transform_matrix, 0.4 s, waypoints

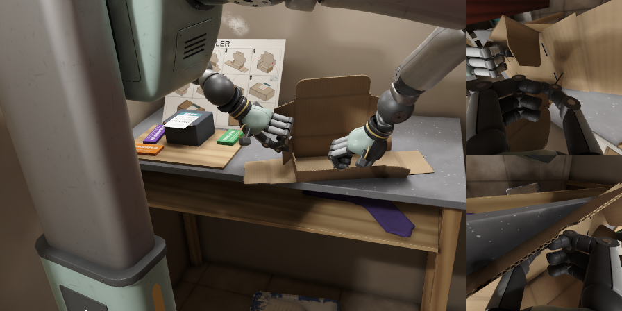R 473 -246 18, 13 49 -86, -23 86 46, 0, tips 0 1 144, 23 11 108, 0 11 108, -23 11 108. L 456 -83 68, 36 -56 -75, 9 82 -57, 0, tips 0 0 145, 23 -11 108, 0 -12 108, -23 -11 108. Base. Camera -510 -555 594, 75 49 -45, 51 -86 -9
right matrix: -0.965 -0.231 0.126 0.473 -0.141 0.858 0.493 -0.246 -0.222 0.458 -0.861 0.018; gripper: 0.000; thumb: 0.000 0.001 0.144; index: 0.023 0.011 0.108; middle: 0.000 0.011 0.108; ring: -0.023 0.011 0.108
left matrix: -0.928 0.085 0.363 0.456 -0.142 0.819 -0.556 -0.083 -0.345 -0.568 -0.747 0.068; gripper: 0.000; thumb: 0.000 0.000 0.145; index: 0.023 -0.011 0.108; middle: 0.000 -0.012 0.108; ring: -0.023 -0.011 0.108
base: 0.000 0.000 0.000

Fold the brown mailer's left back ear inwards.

right matrix: -0.966 -0.229 0.120 0.470 -0.143 0.861 0.489 -0.246 -0.215 0.455 -0.864 0.013; gripper: 0.002; thumb: 0.000 -0.009 0.149; index: 0.023 0.011 0.109; middle: 0.000 0.012 0.108; ring: -0.023 0.011 0.109
left matrix: -0.930 0.006 0.367 0.453 -0.202 0.825 -0.527 -0.060 -0.306 -0.564 -0.767 0.091; thumb: 0.000 0.001 0.146; index: 0.023 -0.012 0.108; ring: -0.023 -0.012 0.108
